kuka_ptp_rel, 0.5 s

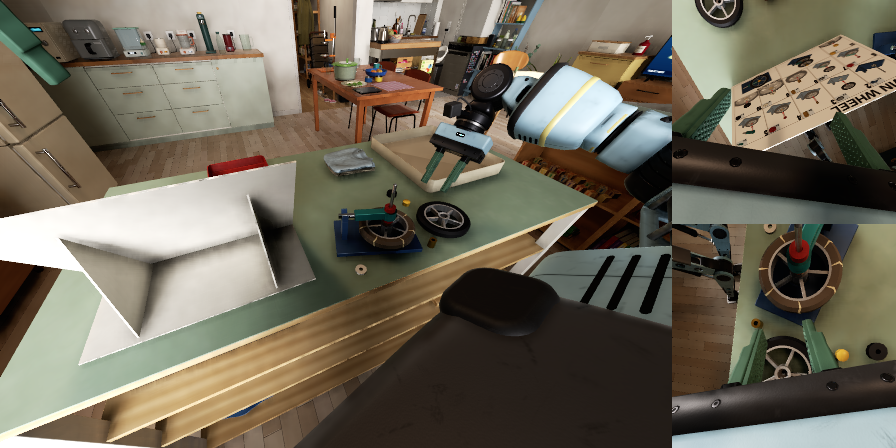R joints -17 96 54 84 126 -98 89, 428 -504 141, -3 53 -84, 100 7 1, 40. L joints 157 -1 -102 25 -56 100 -19, 637 63 390, 18 -22 -96, -77 -64 0, 110. Torso joints 344. Base. Camera 202 -49 430, 59 -43 -68, -59 -81 0

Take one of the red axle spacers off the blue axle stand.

R: PTP_REL {A1 0.66, A2 6.49, A3 3.52, A4 9.06, A5 4.71, A6 5.76, A7 13.98}
L: PTP_REL {A1 -0.01, A2 0.01, A3 0.00, A4 0.07, A5 0.00, A6 -0.03, A7 0.05}
